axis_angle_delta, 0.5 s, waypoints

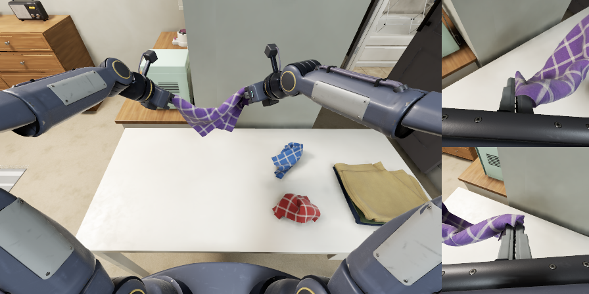R 602 -90 1203, 67 38 -64, 50 -87 0, 2. L 598 147 1180, 55 -46 -69, -65 -76 0, 2. Base. Head 0 49. Camera 51 0 1578, 66 0 -75, 0 -100 0

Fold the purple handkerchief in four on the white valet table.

right position: -1.9 -0.8 -4.6; rotation: -0.31 0.85 0.42 0.1; gripper: 0.0
left position: -2.1 -1.6 6.4; rotation: 0.64 0.77 0.04 13.2; gripper: 0.0
base: 0.0 0.0 0.0
